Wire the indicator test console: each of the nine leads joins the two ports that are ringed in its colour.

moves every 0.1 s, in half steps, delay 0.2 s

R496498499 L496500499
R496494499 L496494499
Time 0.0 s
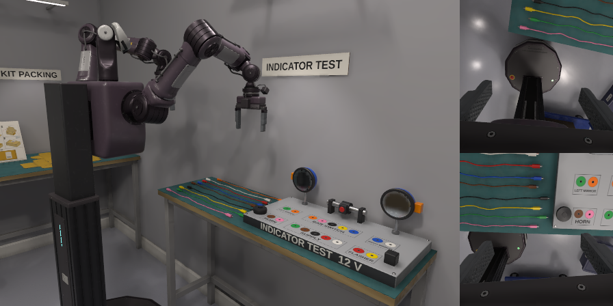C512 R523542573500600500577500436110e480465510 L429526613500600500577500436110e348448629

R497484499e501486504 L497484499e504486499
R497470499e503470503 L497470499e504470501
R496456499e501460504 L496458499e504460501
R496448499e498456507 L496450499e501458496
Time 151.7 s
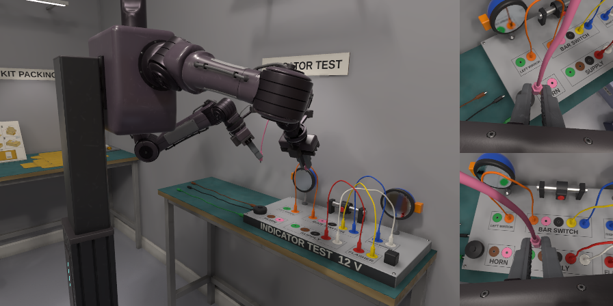C512 R566563512538579549579500439012e525503404 L531563543561579508513500401012e424558558

R506504504 L499504490
R516510510 L503512482
R526520517 L508522474497500499500
R535532523 L515534468
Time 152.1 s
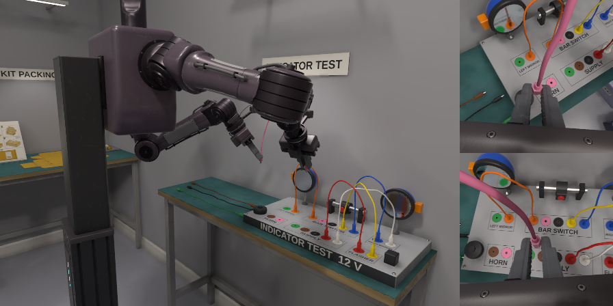C512 R567564512538579549579500439012e526504405 L531564541561579508513500401012e424558561

R540546527501502502500 L519548467
R541558531 L523562467497502499500
R542572533 L526574471
R538584532 L529584478
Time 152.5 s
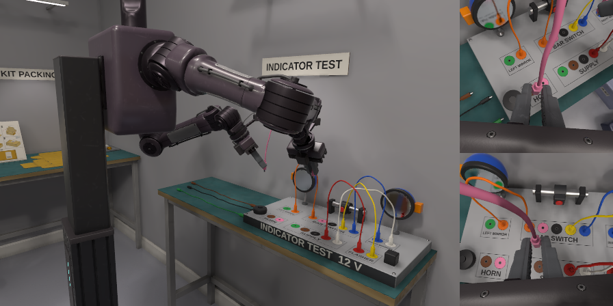C512 R576573518537579549579501439012e529511413 L535573534561579508513499401012e429552573

R529592531 L530592490
R522594529 L531592498
R516584524e503536547 L527584500
R511574520e501528544 L521570501e528492489
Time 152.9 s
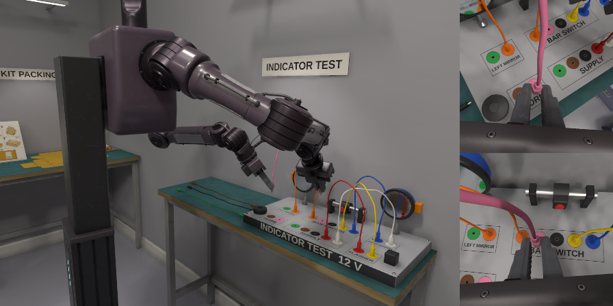C512 R584592525537579549579501439012e529522423 L542593531561579507513499401012e435547578

R509556514 L515554500e523494486
R506542511 L510540499e516496484
R502526506 L504528499e511500488
R497514503 L502514499
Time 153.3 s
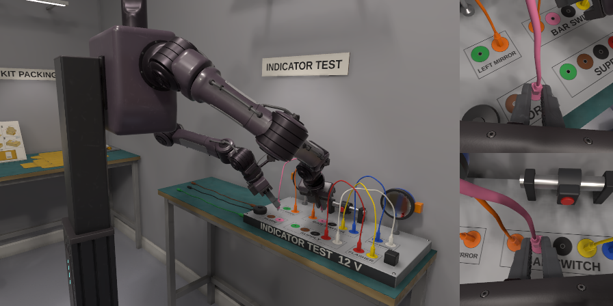C512 R587608529537579549579501439012e529527431 L548608531561579507513499401012e439546575

R498504501
hold
hold
hold
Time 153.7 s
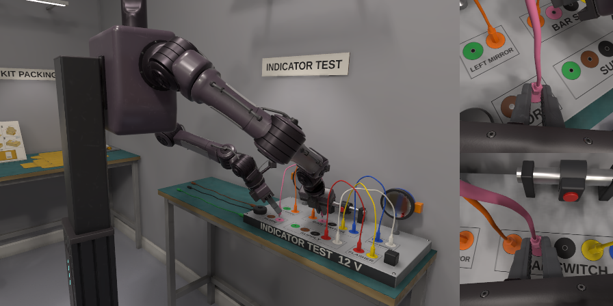C512 R587611529537579549579501439012e529528432 L548611531561579506512498401012e440546575

hold
R498506501502500499500 L498506501
R497512499503500501500 L498514501
R497514499 L498514501
R498510501 L497510499
R497510499 L497510499501500502500
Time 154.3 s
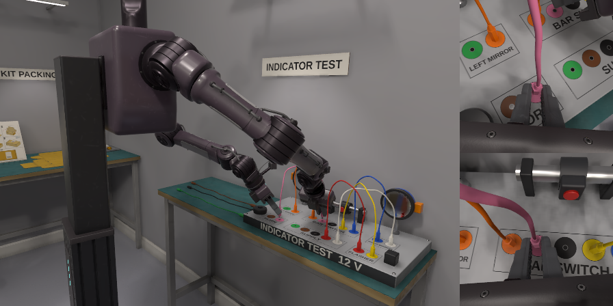C512 R587613529537579550579502439012e529528432 L549613531561579506512498401012e440546574

R497510499498500501500 L496510501
R495512497 L494512502
R494516496 L495516504501500502500
L494516502
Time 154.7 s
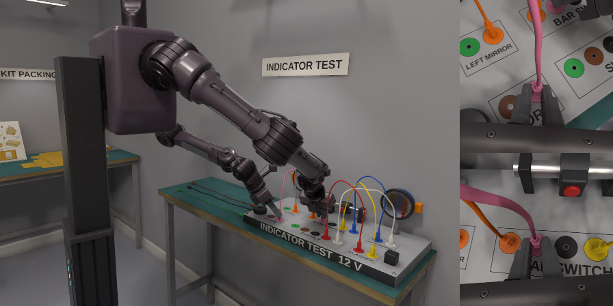C512 R588615529537579550579502439012e528529433 L549615531561579507513499401012e441546573

hold
hold
hold
R494518496495500504500 L492518502
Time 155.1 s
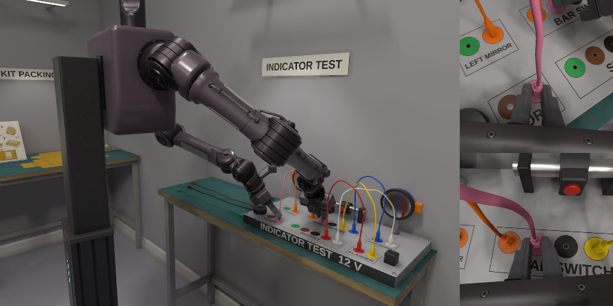C512 R588615529537578550579502439012e528530433 L549615531562578507513499401012e441546573

R492524494493500504500 L491522505500500506500
R492526494 L491524505
R491528492 L491522505
R491526492 L491522505502500506500
hold
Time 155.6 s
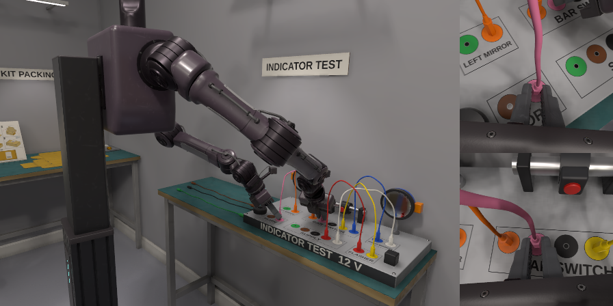C512 R588616529537578550579502438011e528530434 L549616531561579507513499401012e441546572

hold
R491524490494498506500 L489526506
hold
R492512496496500501500 L492514502499500504500
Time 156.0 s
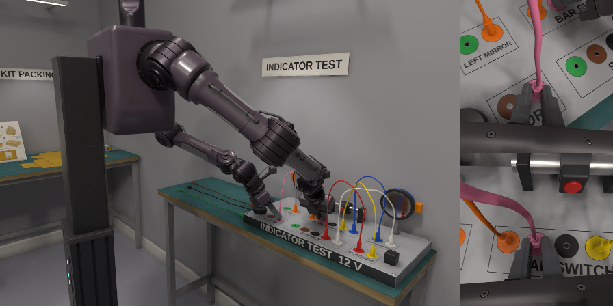C512 R588616529537578550579502438012e528530435 L549616531561579507513499401012e442546572

R496500499500500500510 L496502501501500502510
R497498499502500499508 L496500501500500500508
hold
hold
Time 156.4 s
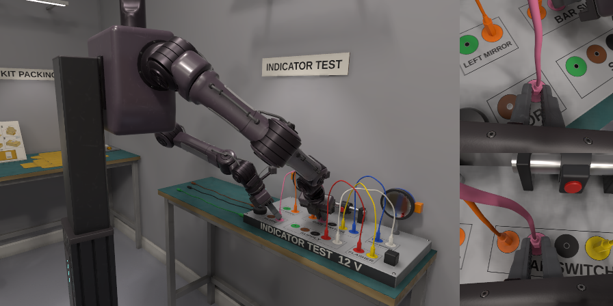C512 R588616529537578550579502439012e528530433 L549616531562578507513499401012e441547573

hold
R496498501
R496496501 L496496499
R494494500 L496494499
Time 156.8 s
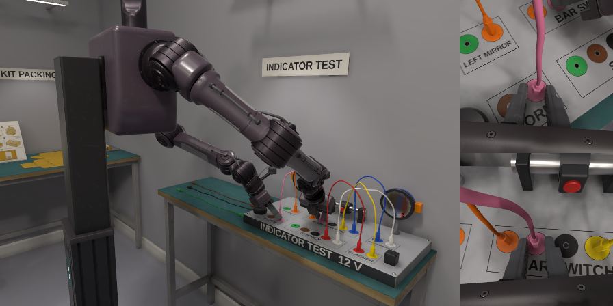C512 R588617529537578550579502438020e528530433 L549617531561579507513499401020e441547573

R495490497 L494490500
R494482496 L492482501
R491472492 L487472500
R487458487 L482458497e492496515
